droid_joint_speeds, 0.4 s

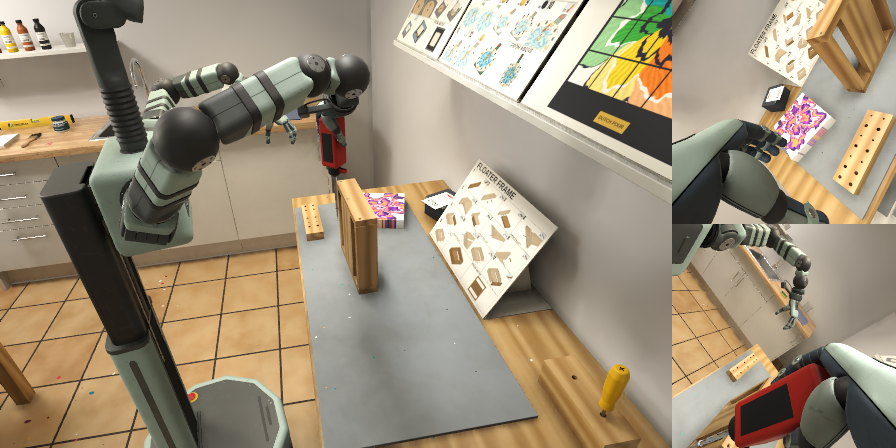R joints 156 42 39 83 24 -78 -91, 454 -198 497, -2 17 -99, 2 99 17, 25, tips -17 18 96, 17 51 104, 6 61 105, -12 60 102. L joints 170 75 28 112 62 -17 -79, 446 361 314, -1 0 -100, -90 44 1, 74, tips 13 4 104, 18 -83 105, 3 -83 105, -11 -83 102. Torso joints 833. Base. Camera 224 -1018 816, 24 82 -53, 95 -31 -7

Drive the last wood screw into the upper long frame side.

[-0.58, -0.45, 0.26, -0.62, -0.23, -0.11, 0.01, 0.87, 0.000, 0.000, 0.000, 0.000, 0.000, 0.000, 0.000, 0.000, 0.000, 0.000, 0.000, 0.000, -0.70, -0.21, 0.63, 0.01, -0.23, -0.06, 0.61, 0.03, 0.000, 0.004, 0.000, 0.000, -0.004, 0.000, -0.001, -0.003, 0.000, 0.000, -0.004, 0.000, 0.000, 0.001, 0.001, 0.002]
